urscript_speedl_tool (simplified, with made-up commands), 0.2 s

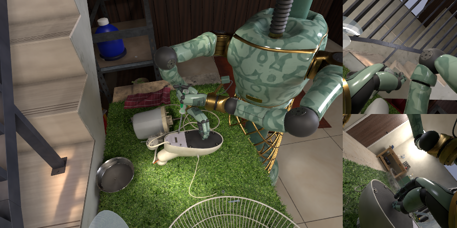R 64 639 508, 7 86 -50, 41 -48 -78, 6, tips 13 31 104, 18 50 105, 4 50 105. L -24 443 576, -59 -7 81, 80 7 59, 0, tips 30 -57 88, 15 -31 53, 4 -31 50. Camera 740, -7 71 71, 100 10 0

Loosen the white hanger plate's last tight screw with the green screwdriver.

right: speedl(in_tool([-0.001, -0.002, 0.001, 0.00, 0.00, 0.00]), a=5)
right: rq_move(156)
right: set_thumb([0.000, 0.000, 0.000])
right: set_index([0.000, 0.000, 0.000])
right: set_middle([0.000, 0.000, 0.000])
left: speedl(in_tool([0.004, 0.061, -0.019, -1.13, -0.06, 0.03]), a=5)
left: rq_move(255)
left: set_thumb([0.000, 0.000, 0.000])
left: set_index([0.000, 0.000, 0.000])
left: set_middle([0.000, 0.000, 0.000])
